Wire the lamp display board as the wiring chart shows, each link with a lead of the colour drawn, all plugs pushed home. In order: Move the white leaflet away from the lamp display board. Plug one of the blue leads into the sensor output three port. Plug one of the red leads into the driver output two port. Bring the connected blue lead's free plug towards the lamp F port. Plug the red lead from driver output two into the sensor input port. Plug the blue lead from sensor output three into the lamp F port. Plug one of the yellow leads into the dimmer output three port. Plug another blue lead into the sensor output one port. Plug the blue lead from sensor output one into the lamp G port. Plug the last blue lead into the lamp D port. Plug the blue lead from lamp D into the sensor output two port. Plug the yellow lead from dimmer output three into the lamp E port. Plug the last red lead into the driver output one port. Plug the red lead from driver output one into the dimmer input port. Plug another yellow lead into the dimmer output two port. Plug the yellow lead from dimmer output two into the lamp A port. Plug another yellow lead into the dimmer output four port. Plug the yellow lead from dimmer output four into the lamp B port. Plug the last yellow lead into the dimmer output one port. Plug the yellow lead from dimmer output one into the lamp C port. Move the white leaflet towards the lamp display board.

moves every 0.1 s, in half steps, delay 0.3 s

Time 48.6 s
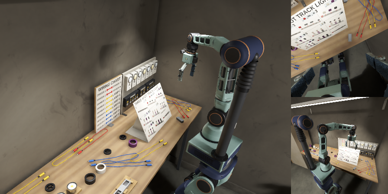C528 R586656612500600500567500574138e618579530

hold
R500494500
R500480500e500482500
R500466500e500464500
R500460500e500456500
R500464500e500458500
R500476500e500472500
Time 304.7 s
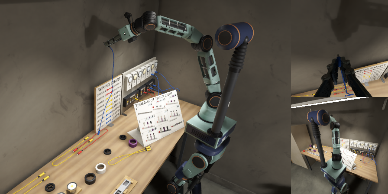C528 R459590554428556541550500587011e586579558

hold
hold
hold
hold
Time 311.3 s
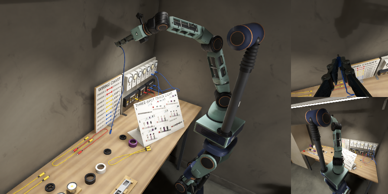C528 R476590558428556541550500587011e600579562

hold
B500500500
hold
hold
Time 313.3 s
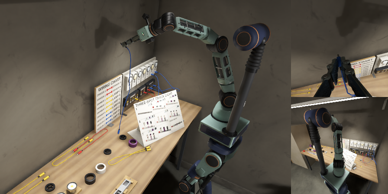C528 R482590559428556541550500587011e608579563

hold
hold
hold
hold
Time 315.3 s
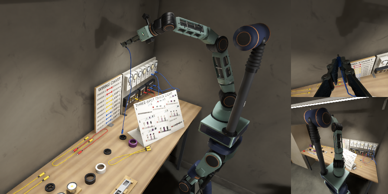C528 R482590559428556541550500587011e608579563

hold
hold
hold
hold
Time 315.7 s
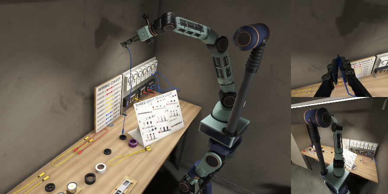C528 R482590559428556541550500587011e608579563

hold
hold
hold
hold
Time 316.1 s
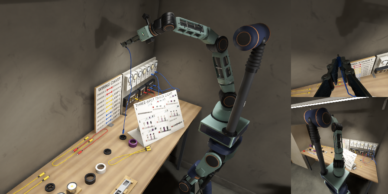C528 R482590559428556541550500587011e608579563

hold
hold
hold
hold
hold
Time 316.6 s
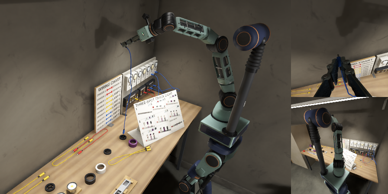C528 R482590559428556541550500587011e608579563

R499500506
R499500514
R497500524
R498500532
R498502540
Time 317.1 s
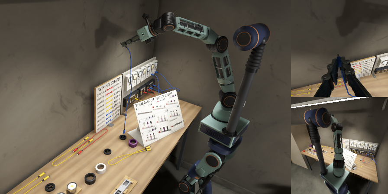C528 R482590560428556541550500587011e608579564

R499504547
R502506555498500498500
R504512562
R508516567498500498500
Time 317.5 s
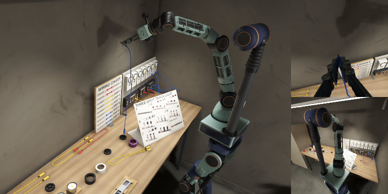C528 R481590568428556541550500587011e610579566

R513520572498500498500
R516524578497500495500
R517528583497500493500
R519534591497500493500
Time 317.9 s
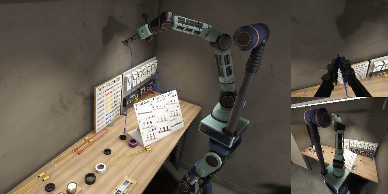C528 R483593581429558541550500587011e614577570

R524536598497502493500
R530540599495502493500
R533546596495500493500
R537550593496500491500
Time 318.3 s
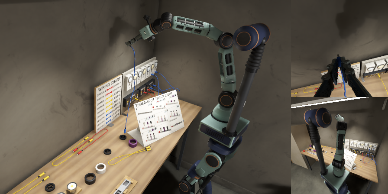C528 R488601603432562539550500587011e621575575

R540552589496500491500
R542556587496500491500
R546560590496500491500
R546558588494500491500
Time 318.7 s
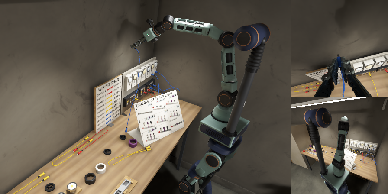C528 R496612623436567537550500587011e626574578

R545558586494502489500
R546560588496502489500e504508542
R546562588496500491500
R548560591494500491500
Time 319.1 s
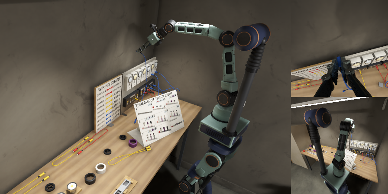C528 R506624642441573534550500587011e628575584

R548562589494500491500
R553564585496500491500
R563566577498500491500
R574570559497500493500
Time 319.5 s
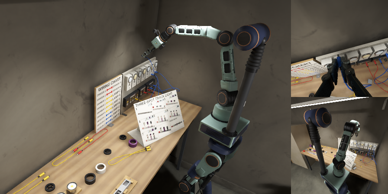C528 R515636659445578531550500587011e629577592

R580574542
R579574533
R569572532
R536572535
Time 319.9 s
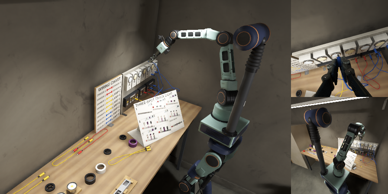C528 R529652674449581529550500587011e631580600

R500568541
R471560543
R462550542
R465538532
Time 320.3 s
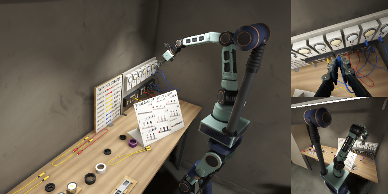C528 R541667682449581529550500587011e637581604

R473526523
R485514513
hold
hold
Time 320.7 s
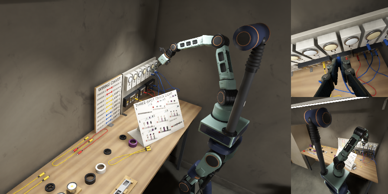C528 R533678691450582529550500587011e629589616

hold
hold
hold
hold
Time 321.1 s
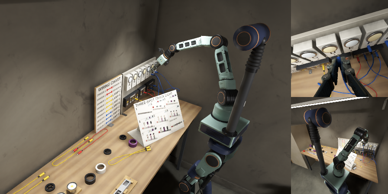C528 R532678691450581529550500587011e629590617

hold
hold
hold
hold
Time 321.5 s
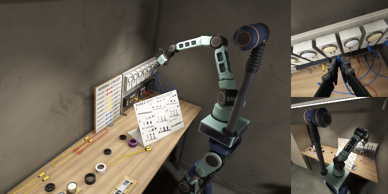C528 R532678691450581529550500587011e629590617

hold
hold
hold
hold
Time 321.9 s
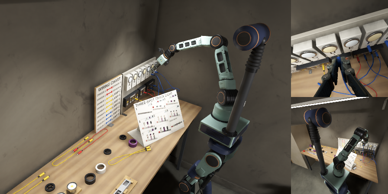C528 R532678691450581529550500587011e629590617

hold
hold
R498504500
R493522495
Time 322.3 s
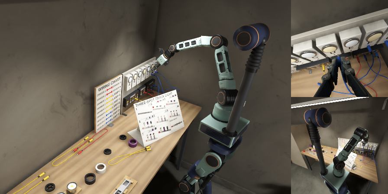C528 R532678691450581529550500587011e629590617

R487544491
R482562488
R478566486
R482556488
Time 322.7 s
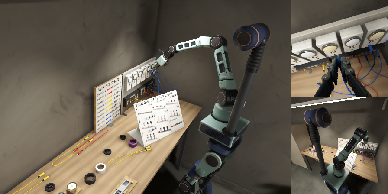C528 R531682690450581529550500587011e628591617

R483542495
R481524503
R480512506
R489504506
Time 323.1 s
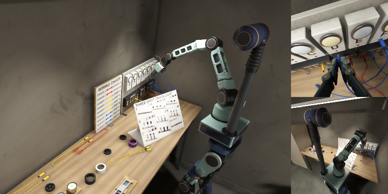C528 R527695688450581529550500587011e622595621

hold
hold
hold
R496498501
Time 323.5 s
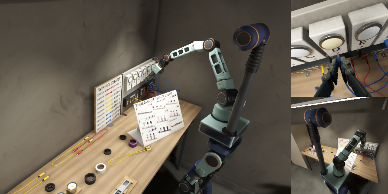C528 R524697689450581529550500587011e620597622

R491498504
R491500506
R491500504
R489498506
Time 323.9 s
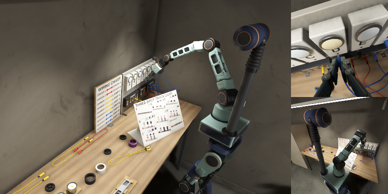C528 R523697690450581529550500587011e619598622

R484498507
R482498509
R482498511
R479498512
